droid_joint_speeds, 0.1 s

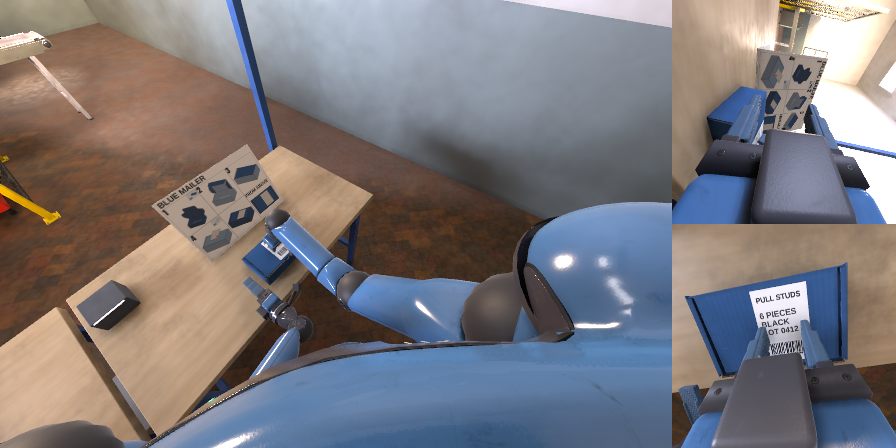R joints -29 27 66 2 -76 -7, 585 69 90, 24 16 -96, 58 -81 1, 46. L joints -46 -15 88 93 80 16, 424 172 123, 81 57 -10, 8 6 99, 64. Torso joints 767. Base. Head -17 56. Camera 96 -20 881, 53 -17 -83, -29 -96 0

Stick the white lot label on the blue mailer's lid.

[-0.01, -0.01, -0.04, -0.01, 0.05, 0.01, 0.51, -0.01, -0.01, 0.00, 0.00, 0.03, -0.01, 0.00, 0.000, 0.000, 0.000, 0.00, 0.00, 0.00]
